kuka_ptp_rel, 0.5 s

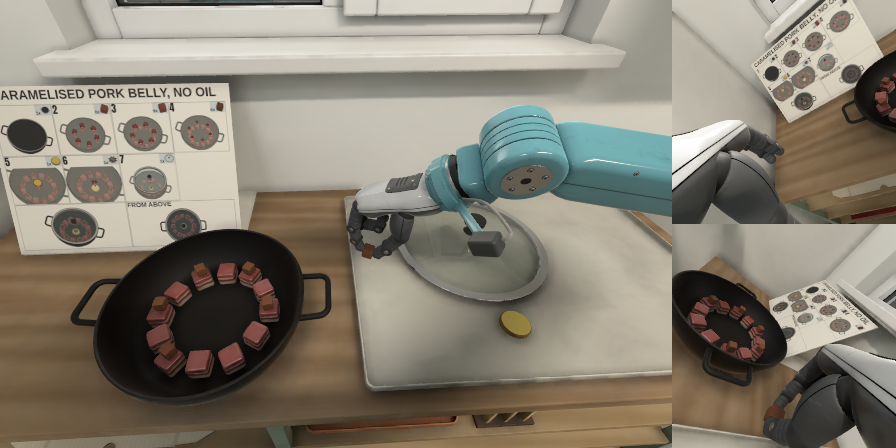R joints 89 78 -67 137 75 -53 23, 476 -213 117, 13 10 -99, 76 63 17, 4, tips 15 33 124, 16 59 125, 7 44 63. L joints 83 70 -12 134 90 -115 51, 410 330 264, 0 1 -100, -100 0 0, 96, tips 15 12 123, 21 -106 124, 4 -106 125. Torso joints 148. Base. Head -26 42. Camera 218 -36 436, 67 -32 -66, -43 -90 0

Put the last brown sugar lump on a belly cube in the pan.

R: PTP_REL {A1 2.04, A2 -26.17, A3 -2.47, A4 -8.83, A5 6.78, A6 -3.07, A7 -15.45}
R: GRIP(0.0)
L: PTP_REL {A1 -0.52, A2 0.20, A3 0.17, A4 0.18, A5 -0.07, A6 0.30, A7 -0.01}
SET_torso({t1 1.3})
